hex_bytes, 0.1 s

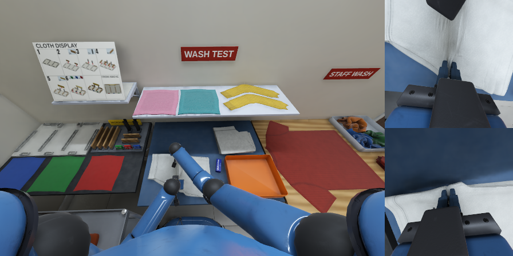R -97 849 464, 0 93 37, 100 0 -1, 8. L -96 849 259, 1 93 37, 100 0 -1, 10. Base. Head 0 50. Camera 1688, 0 77 64, 100 0 0

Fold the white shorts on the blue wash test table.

83A801770800800800EE28447FF778800800800F15800800800800800
